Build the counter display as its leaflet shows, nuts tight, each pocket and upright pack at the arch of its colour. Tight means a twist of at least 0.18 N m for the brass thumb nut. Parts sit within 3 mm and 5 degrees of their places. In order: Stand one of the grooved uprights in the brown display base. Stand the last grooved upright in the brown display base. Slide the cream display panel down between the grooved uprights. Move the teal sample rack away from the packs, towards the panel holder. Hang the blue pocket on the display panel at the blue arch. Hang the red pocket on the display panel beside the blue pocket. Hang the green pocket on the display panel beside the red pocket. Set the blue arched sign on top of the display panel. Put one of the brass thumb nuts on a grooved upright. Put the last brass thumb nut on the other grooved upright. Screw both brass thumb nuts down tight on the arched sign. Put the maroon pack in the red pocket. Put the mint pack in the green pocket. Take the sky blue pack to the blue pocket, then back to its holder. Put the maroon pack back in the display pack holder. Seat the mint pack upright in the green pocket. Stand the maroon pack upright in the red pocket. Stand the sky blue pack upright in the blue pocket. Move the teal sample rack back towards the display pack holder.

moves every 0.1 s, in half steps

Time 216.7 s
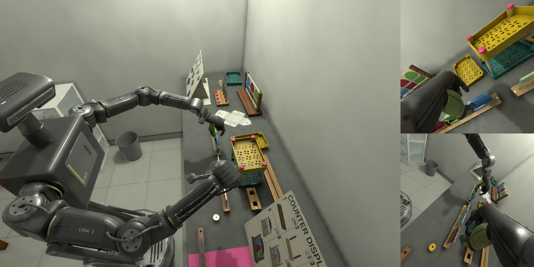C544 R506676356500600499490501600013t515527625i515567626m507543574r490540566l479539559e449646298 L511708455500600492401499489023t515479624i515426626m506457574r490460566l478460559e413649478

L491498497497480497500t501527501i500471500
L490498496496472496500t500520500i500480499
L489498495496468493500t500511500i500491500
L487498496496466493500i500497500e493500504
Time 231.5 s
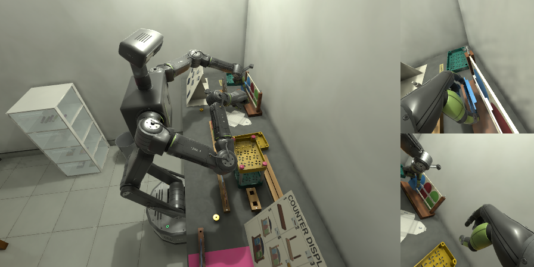C544 R545667467543588521573453549013t515527625i515567626m507543574r490540566l479539559e513669376 L567712587535594500513495401053t515499625i515406625m506455563r490457556l478458551e481639559

R467490529513530493500
R472490523511524494500
R481494517507516496500
R489496509503510497500
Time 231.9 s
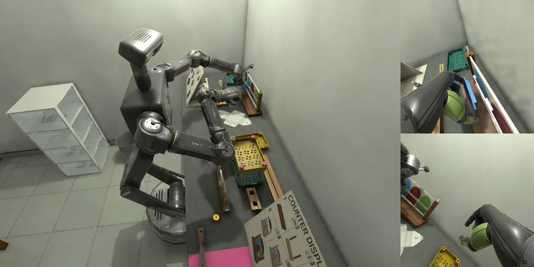C544 R540666473550584519578446531013t515527625i515567626m507543574r490540566l479539559e513672389 L567712587535594500513495401053t515499625i515406625m506455563r490457556l478458551e481639559

hold
R497498497
hold
hold
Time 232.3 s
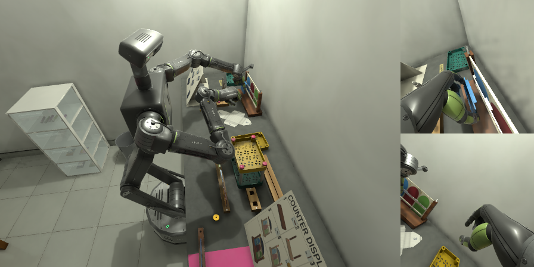C544 R540666474551584518578446530013t515527625i515567626m507543574r490540566l479539559e513672390 L567712586535594500512495401053t515499625i515406625m506455563r490457556l478458551e481639559

L504500501499500501500
L511502505
L519502507499500501500e528506477
L520500505497500500500
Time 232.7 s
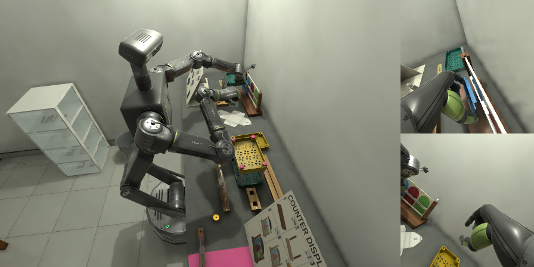C544 R540666474551584518578446530013t515527625i515567626m507543574r490540566l479539559e513672390 L570713588534594498512494401053t515499625i515406625m506455563r490457556l478458551e484640556

L518498504497500500500
L513500501
L507504498
L500506500
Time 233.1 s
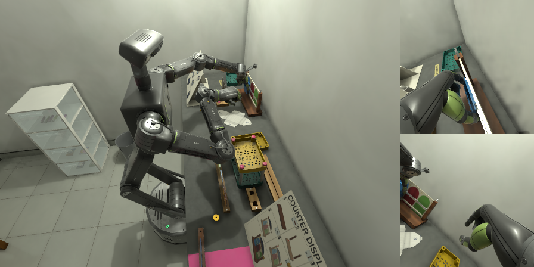C544 R540666474551584518578446530013t515527625i515567626m507543574r490540566l479539559e513672390 L573714589533594497513492401053t515499625i515406625m506455563r490457556l478458551e488641553

L499504499
L497502500501500499500
L497504500503500497500
L496506502504500496500
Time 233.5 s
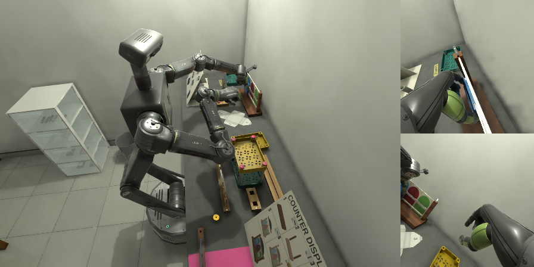C544 R540666474551584518578446530013t515527625i515567626m507543574r490540566l479539559e513672390 L573716589535594498512494401053t515499625i515406625m506455563r490457556l478458551e488643553

L496506499
L496504499503500497500
L497502497
L497498497
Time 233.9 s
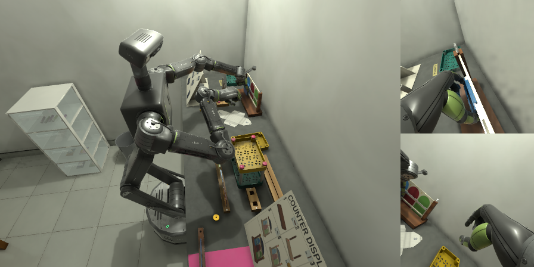C544 R540666474551584518578446530013t515527625i515567626m507543574r490540566l479539559e513672390 L573718590536593500512495401053t515499625i515406625m506455563r490457556l478458551e487643553

hold
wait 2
Lt501494501i500505501
Lt500498500i500502500
Lt500501500i500499500
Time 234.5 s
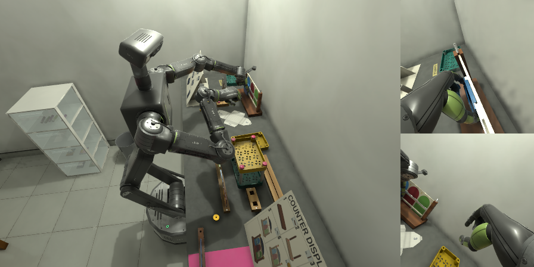C544 R540666474551584518578446530013t515527625i515567626m507543574r490540566l479539559e513672390 L573717590536593500512495401054t515499625i515406625m506455563r490457556l478458551e487643553

Lt500503500i500497500
Lt500505500i500495500
hold
hold
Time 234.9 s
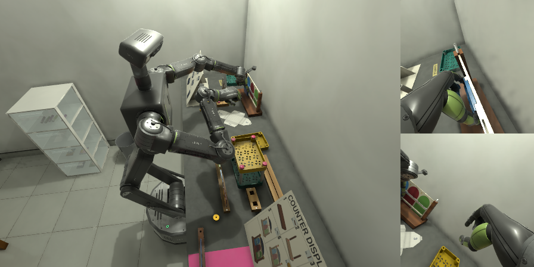C544 R540666474551584518578446530013t515527625i515567626m507543574r490540566l479539559e513672390 L573717590536593500512495401062t515504624i515400625m506455563r490457556l478458551e487643553

Lm500500501
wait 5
L493496496
L487494496
L480490498m500501504r500502504l500502503
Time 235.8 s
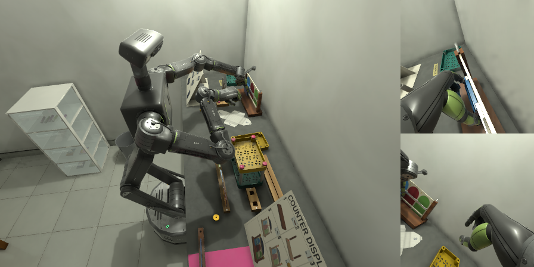C544 R540666474551584518578446530013t515527625i515567626m507543574r490540566l479539559e513672390 L572717589536593500512495401062t515505624i515400625m506455564r490457556l478458551e486643554

L473484496t500501500m500500506l500501503
L467474494m500500506r500502507l500501504
L463462492m500500506r500500504
L457448490m500501504r500500502l501502504e458464532
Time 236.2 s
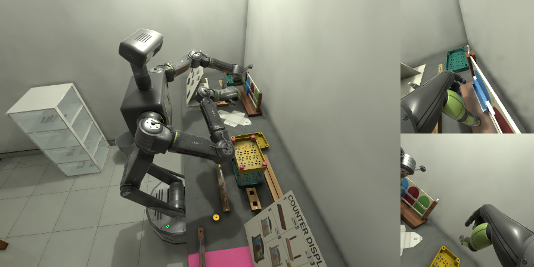C544 R540666474551584518578446530013t515527625i515567626m507543574r490540566l479539559e513672390 L566712589537593500512495401063t515506624i515400625m506455570r490459562l478459555e479638560

L452436487503500500500m500501504r500500502
L442430480r500500502l501501503
L433430475501502499500
L431430473501502499500r500500502
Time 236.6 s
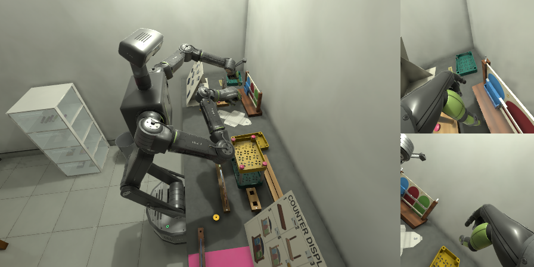C544 R540666474551584518578446530013t515527625i515567626m507543574r490540566l479539559e513672390 L554698585537593501512496401062t515506624i515400625m506456574r490459564l479461559e466631568

L437436473503502500500l500500501
L454450479503502500500
L470466485r500501501
L484484493500500500500
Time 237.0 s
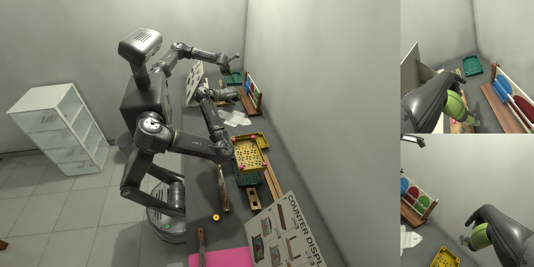C544 R539666474551584518578446530013t515527625i515567626m507543574r490540566l479539559e513672390 L544687581538592502511498401062t515506624i515400625m506456574r490459566l478461560e455629572

hold
hold
L498496496
hold
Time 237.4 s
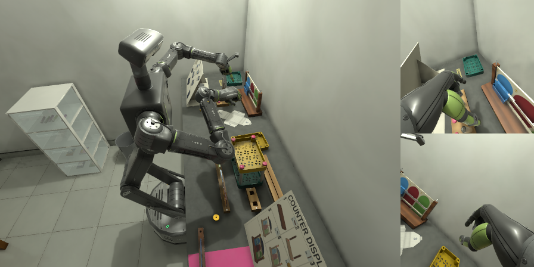C544 R540666474551584518578446530013t515527625i515567626m507543574r490540566l479539559e513672390 L543687580538592502511498401062t515506624i515400625m506456574r490460566l478461560e454629573

L497496497 B497495500
B493485500
B488474500
B483464500
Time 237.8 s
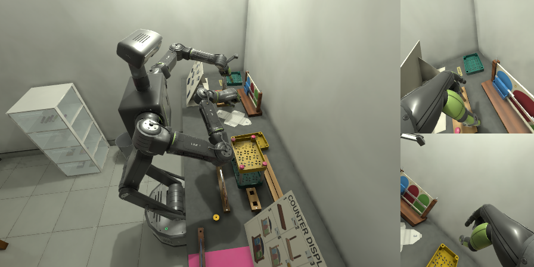C544 R538666469551584518578446530013t515527625i515567626m507543574r490540566l479539559e511672384 L541688576538593502511497401062t515506624i515400625m506456574r490460566l478461560e452629567

B479456499
B476449499
L499498499 B473445500
B472442500
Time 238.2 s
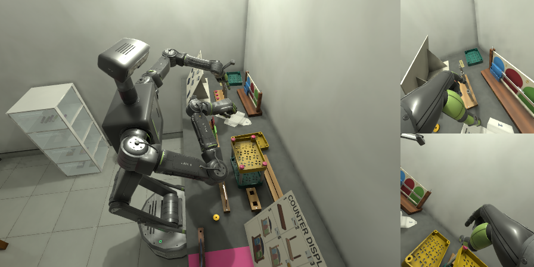C544 R529666445551584518579446530013t515527625i515567626m507543574r490540566l479539559e502672361 L533687551538592502511498401062t515506624i515400625m506456574r490460566l478461560e444629544

B473442499
B473442499
B474446500
B477452500
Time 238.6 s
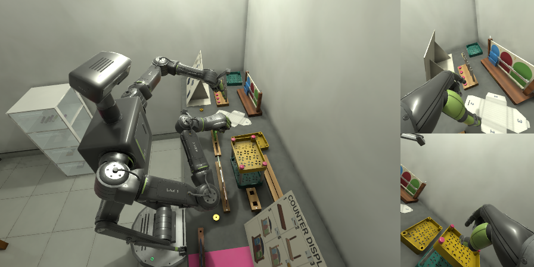C544 R520666418551584518579446530013t515527625i515567626m507543574r490540566l479539559e492672335 L523687525538592502510498401062t515506624i515400625m506456574r490460566l478461560e435629518

B480459500
B484467499
B489476499
B494487500
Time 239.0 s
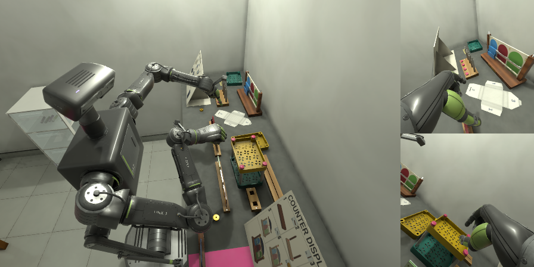C544 R513665402551584518578446530013t515527625i515567626m507543574r490540566l479539559e487672320 L518686509538592502510498401062t515506624i515400625m506456574r490460566l478461560e429630502

hold
hold
hold
hold
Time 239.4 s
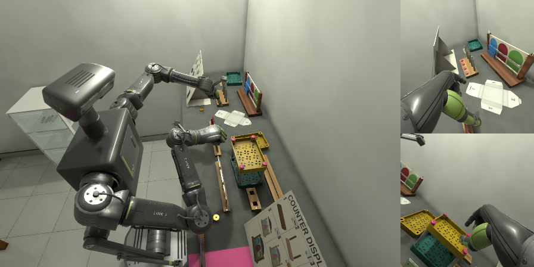C544 R514666403551584518579446530013t515527625i515567626m507543574r490540566l479539559e486672319 L518688510538593502510498401062t515506624i515400625m506456574r490460566l478461560e429630501

hold
hold
hold
hold
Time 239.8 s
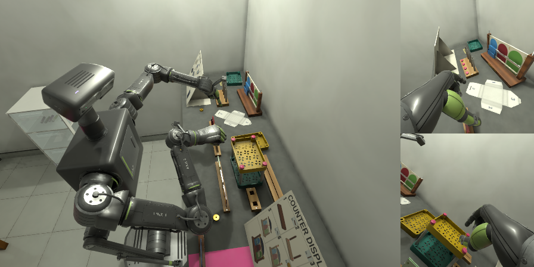C544 R513666402551584518579446530013t515527625i515567626m507543574r490540566l479539559e486672319 L517687509538592502510498401062t515506624i515400625m506456574r490460566l478461560e429629501

hold
hold
L491506495
L481518491
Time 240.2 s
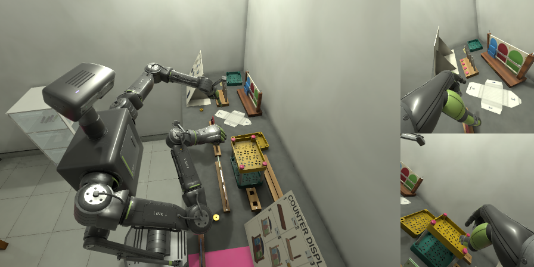C544 R513666402551584518579446530013t515527625i515567626m507543574r490540566l479539559e486672319 L517688509538592502510498401062t515506624i515400625m506456574r490460566l478461560e428630501

L469536487501500499500
L459552483
L453564480501502499500
L449568479503502497500
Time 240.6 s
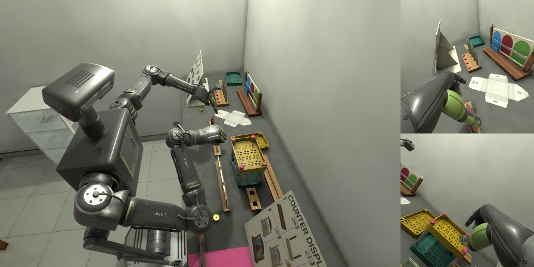C544 R513666402551584518579446530013t515527625i515567626m507543574r490540566l479539559e486672319 L509699506539592503510499400062t515506624i515400625m506456574r490460566l478461560e424633503

L450564480
L456556480
L467542485503502500500
L479526491
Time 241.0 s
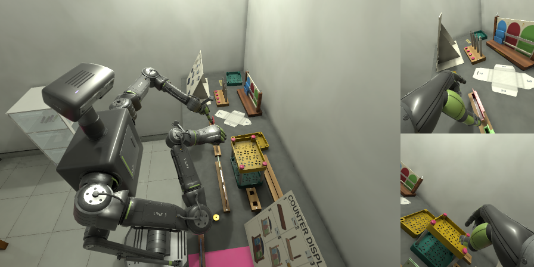C544 R513666402551584518579446530013t515527625i515567626m507543574r490540566l479539559e486672319 L500711502540592504509500400062t515506624i515400625m506456574r490460566l478461560e420637503

L489512495500500500500
L494502497
hold
hold
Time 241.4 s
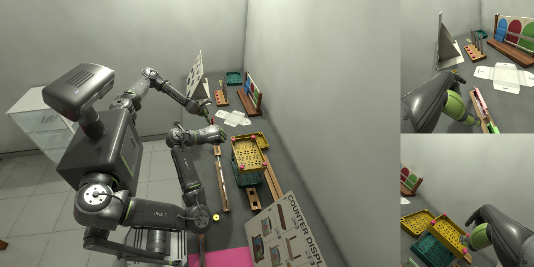C544 R513666402551584518579446530013t515527625i515567626m507543574r490540566l479539559e486672319 L498713502540592504509500400062t515506624i515400625m506456574r490460566l478461560e420637503

L503510497
L510522496
L514530497
L514532497
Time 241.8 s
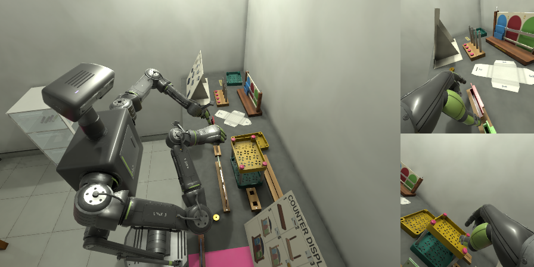C544 R513666402551584518579446530013t515527625i515567626m507543574r490540566l479539559e486672319 L501719501540592504509500400062t515506624i515400625m506456574r490460566l478461560e424638503

L511526497499500499500
L507518498
L506512500
L504512498
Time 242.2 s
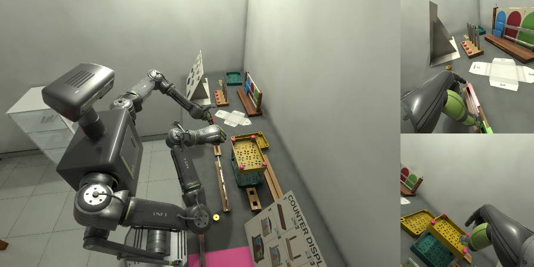C544 R513666402551584518579446530013t515527625i515567626m507543574r490540566l479539559e486672319 L503723502541591503509499400064t515507624i515400625m506456574r490460566l478461560e427640502

L504514496
L504514496t500493500i500507500
L504514493t500486500i500513500
L504514493i500512500
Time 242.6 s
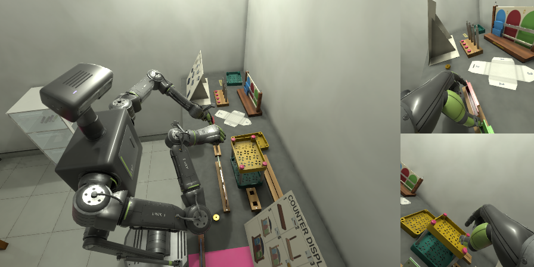C544 R513665402551584518578446530013t515527625i515567626m507543574r490540566l479539559e486672319 L503723501541591501508497400057t515505624i515409625m506456574r490460566l478461560e427640502

L504514493t500485501i500505500
Lt500495501m500500499
L503516497t500492501i501509501m500500497r500500497l500500498
Lt501490501i501511501l501500497
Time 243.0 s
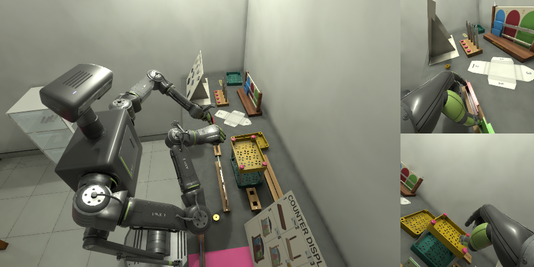C544 R513665402551584518578446530013t515527625i515567626m507543574r490540566l479539559e486672319 L503723501541591501508497400056t515504624i515409625m506456573r490460565l478461559e427640502

Lt501487502i501511501m500500497r500500497
Lm500500497r500500497l501499497
Lt500487501m500500497r500500497
Lm500500497r500500497l500500498
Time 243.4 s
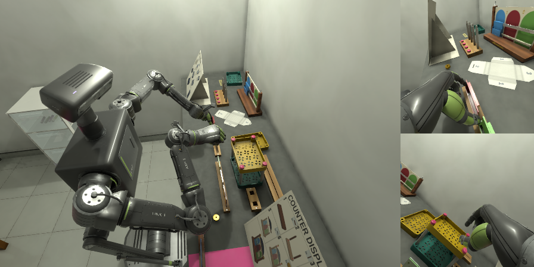C544 R513665402551584518578446530013t515527625i515567626m507543574r490540566l479539559e486672319 L503723501541591501508497400055t515503624i515409625m506456569r490460561l479460555e427640502

Lt500488501m500500497r500500497l500500498
Lm500500497l500500498
Lm500500497
L503514494t500490502i500508501m500500499
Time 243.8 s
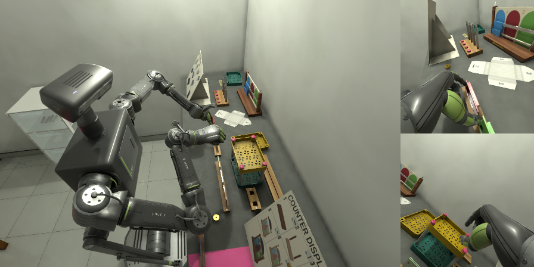C544 R513665402551584518578446530013t515527625i515567626m507543574r490540566l479539559e486672319 L503723501541591501508497400055t515503624i515409625m506456565r490460559l479460553e427640502

L503512494t501496501i500501501m500500504r500500502l500500502
L503510497t500502501i500494501m500500506r500499505l500501504
L501508496t500503500i500493500m500500506l500501503
L498498496i500493499m500500505r500500504
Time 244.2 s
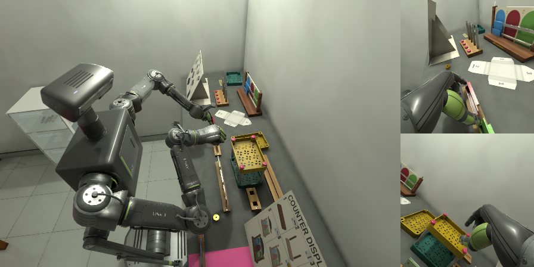C544 R513666402551584518579446530013t515527625i515567626m507543574r490540566l479539559e486672319 L503723501541591501508497400060t515505625i515403626m506456571r490459563l478461557e427640502

L493488493t500502500i500497499l500500502
L486474495m500500502r500500502
L482462496r500500502
L480462498t500499500l501500502
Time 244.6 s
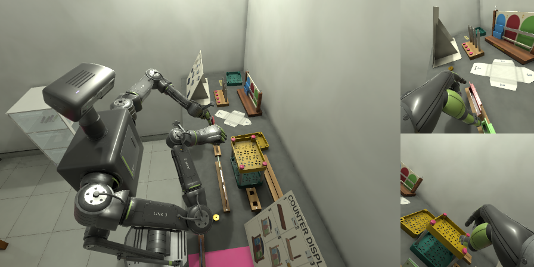C544 R514666402551584518579446530013t515527625i515567626m507543574r490540566l479539559e486672319 L501717500540592503509499400063t515507625i515400625m506456574r490460566l478461558e424639503

L483472498
L491484497
hold
hold
